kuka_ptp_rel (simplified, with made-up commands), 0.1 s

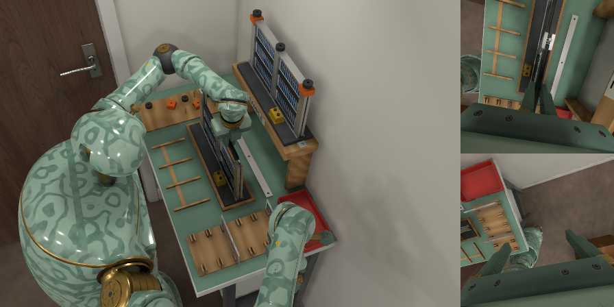R joints 140 54 -111 114 -102 112 -161, 438 -257 267, 1 0 -100, 0 -100 0, 110. L joints 111 42 -88 112 -129 129 116, 457 198 202, 0 15 -99, 100 4 1, 11. Torso joints 261. Base. Camera 176 -625 1259, 20 58 -79, 95 -32 1

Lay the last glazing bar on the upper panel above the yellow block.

L: PTP_REL {A1 -0.12, A2 0.08, A3 -0.02, A4 0.06, A5 -0.05, A6 -0.12, A7 0.05}
L: GRIP(7.5)
